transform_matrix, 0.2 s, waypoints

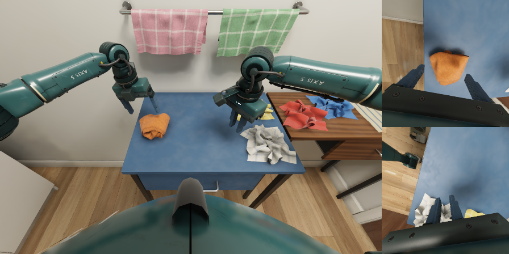R 453 -147 287, 1 1 -100, 82 57 2, 20. L 554 176 268, 0 -17 -98, -12 -98 17, 98. Base. Head 0 48. Camera 108 0 666, 67 0 -74, 0 -100 0
right matrix: -0.573 0.820 0.012 0.453 0.820 0.573 0.013 -0.147 0.004 0.018 -1.000 0.287; gripper: 0.020
left matrix: 0.992 -0.124 0.005 0.554 -0.122 -0.977 -0.173 0.176 0.026 0.171 -0.985 0.268; gripper: 0.098
base: 0.000 0.000 0.000
head: -0.002 0.838

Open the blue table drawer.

right matrix: -0.573 0.819 0.012 0.453 0.820 0.573 0.013 -0.147 0.004 0.018 -1.000 0.287
left matrix: 0.991 -0.132 0.002 0.553 -0.131 -0.989 -0.062 0.156 0.011 0.061 -0.998 0.266; gripper: 0.110
head: -0.002 0.837
